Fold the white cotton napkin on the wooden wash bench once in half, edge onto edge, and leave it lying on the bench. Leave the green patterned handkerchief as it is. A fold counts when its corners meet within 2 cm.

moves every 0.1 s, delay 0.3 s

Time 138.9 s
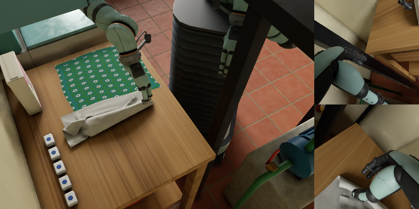C555 R495678382499600500543500410033t513516605i518562606m503562605e438627459 L556658398500600500528500596081t513510603i518411604m503411605e616664432

R501499501
hold
hold
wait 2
R501499501
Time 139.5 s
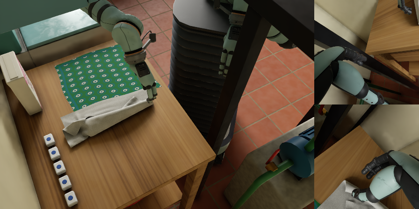C555 R497678383500600500543500410033t513516605i518562606m503562605e439628459 L556658397500600500528500596081t513510603i518411604m503411605e616664432

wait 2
R497505498500499500500
R493511495500498500500
R494515495500498500500
R496516497500498500500
R498514499
R500509500500500500500
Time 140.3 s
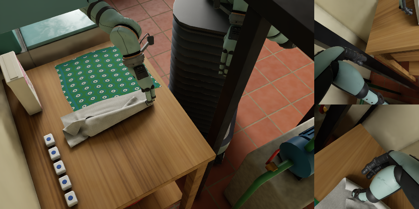C555 R495682381500600500545500411033t513516605i518562606m503562605e439628459 L556658398500600500528500596081t513510603i518411604m503411605e616664432

R501504500
hold
hold
hold
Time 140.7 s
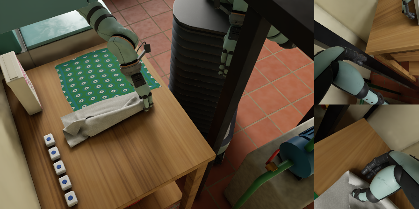C555 R493688381500600500546500411033t513516605i518562606m503562605e440630459 L555658398500600500528500596081t513510603i518411604m503411605e616664432

hold
Rt500504500i500496500m500498500
Rt500506500i500494500m500495500
Rt500506500i500494500
Rt500505500i500494500m500495500
Rt500505500i500494500m500495500
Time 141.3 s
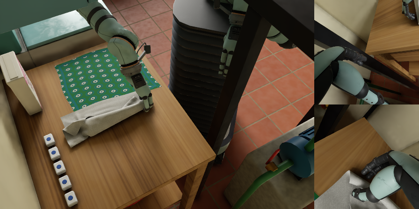C555 R494688381500600500546500411028t513519605i518559606m503561605e440630459 L555658397500600500528500596081t513510603i518411604m503411605e616664432

Rt500504500i500494500m500495500
Rt500505500i500494500m500495500
Rt500505500i500494500m500495500
Rt500505500i500494500m500495500
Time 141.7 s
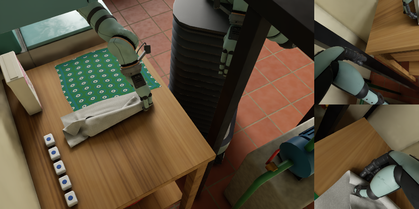C555 R494688381500600500546500411015t513525605i518552606m503554605e440630459 L555658397500600500528500596081t513510603i518411604m503411605e616664432

Rt500505500i500493500m500495500
Rt500505500i500493499m500495500
Rt500506500i500493498m500495500
Rt500506500i500494498m500495500
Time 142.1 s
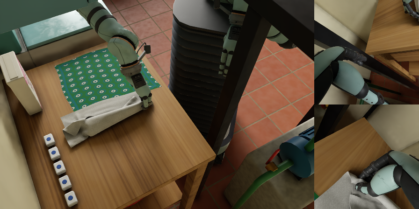C555 R494688381500600500546500411004t513530605i518546606m503549605e440630459 L555658397500600500528500596081t513510603i518411604m503411605e616664432

Rt500508499m500495500
Rt500504499i499498500m500494500
Rt500507498m500499499
Rt501512497i499494498m500497498
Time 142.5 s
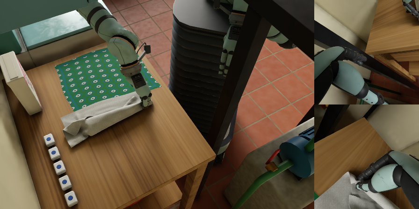C555 R494688381500600500546500411000t512531606i519543606m503544606e440630459 L555658397500600500528500596081t513510603i518411604m503411605e616664432

Rt502518494i499491496m501496497
Rt502520494i499489496
hold
hold
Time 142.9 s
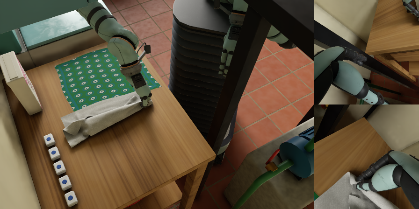C555 R494688381500600500546500411000t512532606i518543606m503542606e440630459 L555658397500600500528500596081t513510603i518411604m503411605e616664432

Rm500494497
Rt502520493i497489495m500493497
hold
hold
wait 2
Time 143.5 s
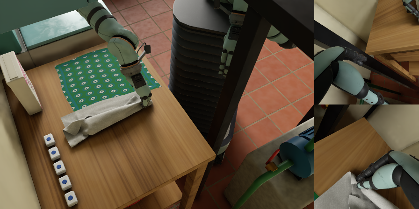C555 R494688381500600500546500411000t512534606i520542606m503543606e440630459 L555658397500600500528500596081t513510603i518411604m503411605e616664432

hold
R502499498503500501500
R503499496505500503500
R505498493507501504500
R506498491509501505500
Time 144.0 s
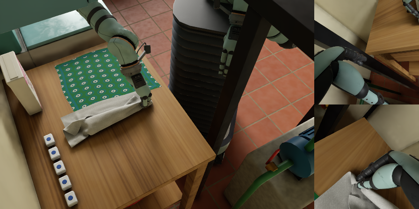C555 R494688380500600502546502411000t511534606i520542606m503543606e440630458 L555658398500600500528500596081t513510603i518411604m503411605e616664432

R506500491511501505500
R506501491511501505500
R506502491510501505500
R505502493509501505500
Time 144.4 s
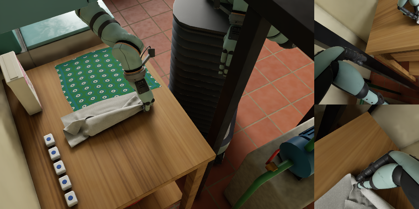C555 R495689377493599515544517412000t511534606i520542606m503543606e443629448 L555658397500600500528500596081t513510603i518411604m503411605e616664432

R504502495507501504500
R503500496505501503500
R502499499
R501499500
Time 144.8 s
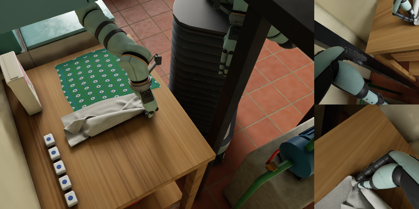C555 R497690374487595529541532414000t511534606i520542606m503543606e448629438 L556658397500600500528500596081t513510603i518411604m503411605e616664432

hold
hold
R501498499t503519494
R502497498t502510497i498497499m500500499
R502495498t501492500i499510501m500513500
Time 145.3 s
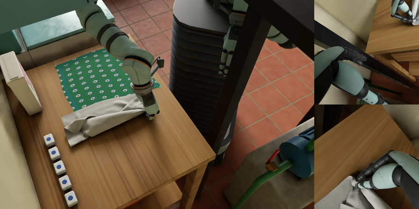C555 R497690374486594531540534415000t511534606i520542606m503543606e449629436 L556658398500600500528500596081t513510603i518411604m503411605e616664433

R502493498t502482499i499520500m500518499
R501489499t502479499i499521500
R500486501499499500500t500483498i499516498m500513499
R497485504497495498500t500491499i499507499
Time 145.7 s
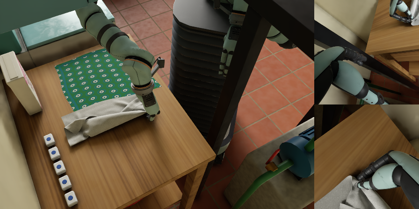C555 R498689372486594531540534415009t512530606i519550606m503553606e449628435 L556658397500600500528500596081t513510603i518411604m503411605e616664432

R495485508494491495500m500504500
R492487512492488494500
R489490515491487494500
R488493516491487493500
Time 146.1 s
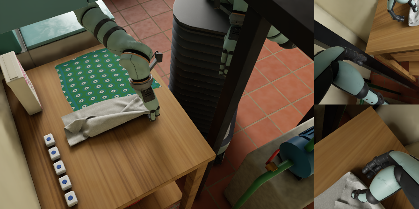C555 R497683374487596525547528417039t513514604i518565605m503565605e445625438 L556658397500600500528500596081t513510603i518411604m503411605e616664432

R488495517492486493500
R489497516492487494500
R490500514493489494500
R493502510495492496500
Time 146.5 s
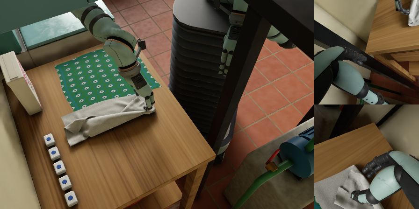C555 R491680380493599510566512426040t513513604i518565605m503565605e438623451 L555658398500600500528500596081t513510603i518411604m503411605e616664432

R496502507496495497500
R499501504498497498500
R500499501
hold
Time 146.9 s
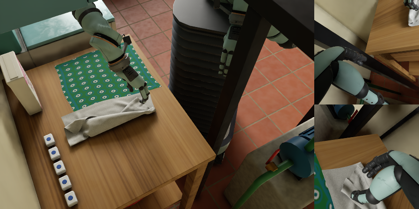C555 R488681384500600501575500434040t513513604i518565605m503565605e435621460 L555658398500600500528500596081t513510603i518411604m503411605e616664432

hold
R501505502499503500500
R501512504499505500500e505513509
R501516504499505500500e506514508
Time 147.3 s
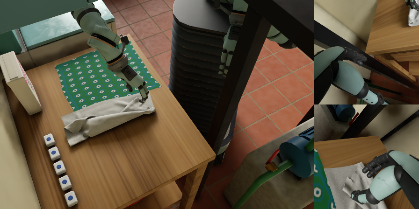C555 R488681384500600500576500435040t513513604i518565605m503565605e435621460 L555658397500600500528500596081t513510603i518411604m503411605e616664432

R502516503499504500500e505511506
R502512502e505508503
R501508502
R501504501
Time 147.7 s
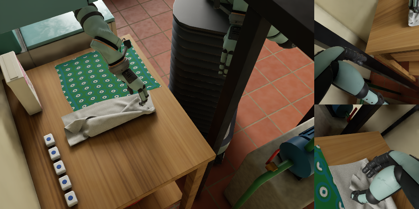C555 R488688385501600499571498430040t513513604i518565605m503565605e437626463 L555658398500600500528500596081t513510603i518411604m503411605e616664433

hold
hold
hold
R500498501t500506500i500495500m500495500
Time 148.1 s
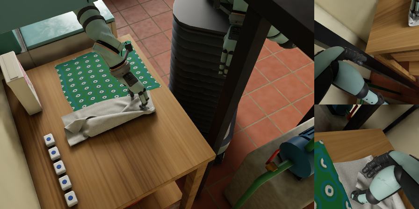C555 R488691386501600499571498430040t513513604i518565605m503565605e438628463 L555658398500600500528500596081t513510603i518411604m503411605e616664432

R499498502
R499498503t500506500i500495500m500495500
R499498503t500505500i500495500m500495500
R499498503i500495500m500495500
R499498502t500504500i500495500m500495500
R499498502t500504500i500495500m500495500
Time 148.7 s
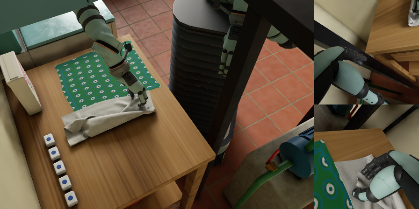C555 R487691386501600498571498430030t513518604i518561605m503561605e438627464 L555658397500600500528500596081t513510603i518411604m503411605e616664432

R499498503t500504500i500495500m500495500
R499498503t500504500i500495500m500495500
R499498502t499504500i500495500m500495500
R499498502t499505500i500495500m500495500
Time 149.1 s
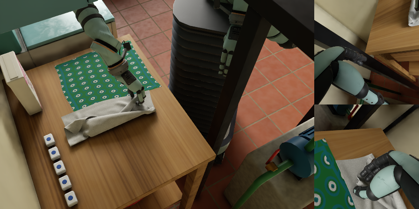C555 R486691387501600499571498430019t513523605i518554605m503554605e437626465 L555658397500600500528500596081t513510603i518411604m503411605e616664432

R499498502t500505500i500495500m500495500
R498498503t500505500i500495500m500494500
Rt500505500i500494500m500494500
R500498502t500505500i500494500m500494500
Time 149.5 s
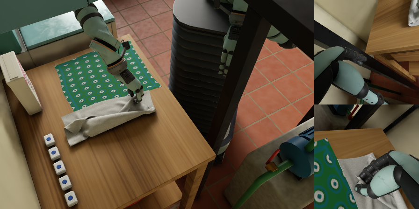C555 R485691388501600499571498430008t512528605i518548605m503548605e437626466 L555658398500600500528500596081t513510603i518411604m503411605e616664432

Rt500506500i500494499m500494500
Rt500507499i500494498
Ri499496499m501496498
Rt501513496i499492497m501494497
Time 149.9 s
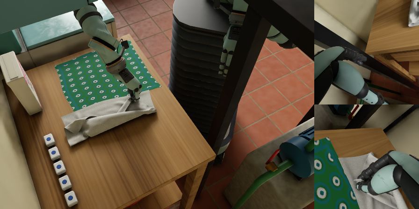C555 R485690389501600498571498430000t513531605i518544606m503543606e436625467 L555658398500600500528500596081t513510603i518411604m503411605e616664432

Rt502519494i498490496m501492496
Rt502519493
hold
Ri500489496
hold
R501497500
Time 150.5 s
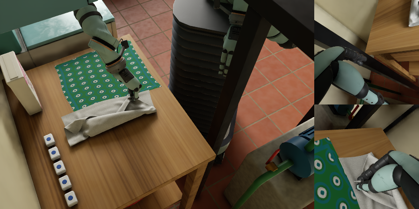C555 R485690389501600498571498430000t511531606i517542605m503541607e436625467 L555658398500600500528500596081t513510603i518411604m503411605e616664432

R501493499500501500500
R502488498500503500500
R503483495500504500500i496492496
R504479492500504500500
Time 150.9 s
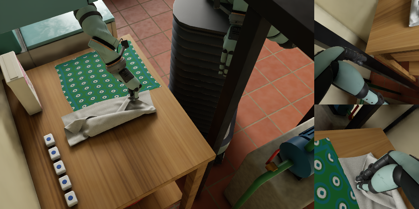C555 R485690389501600499571498429000t512532606i521540605m503541607e436625467 L555658398500600500528500596081t513510603i518411604m503411605e616664432

R506478488500505500500
R508479482501507500500i497491496
R511481477501507500500
R512485475500507500500
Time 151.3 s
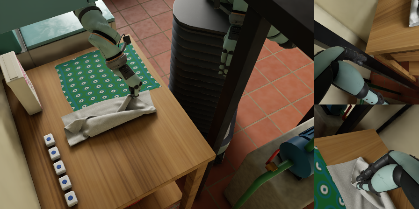C555 R486682385501600499566498424000t512532605i519541605m503541607e435623464 L555658398500600500528500596081t513510603i518411604m503411605e616664432

R512489474500507501500
R512493474500506501500
R511497475500506500500
R509499478500505500500
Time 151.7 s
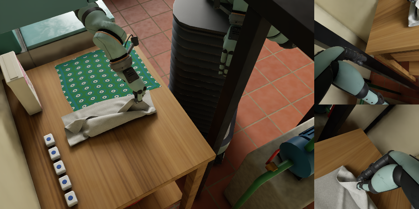C555 R490676375501600500558499418000t511532605i519541605m503541607e437624457 L555658397500600500528500596081t513510603i518411604m503411605e616664432

R508500483499504501500
R506500488499503501500
R504499494500502500500
hold
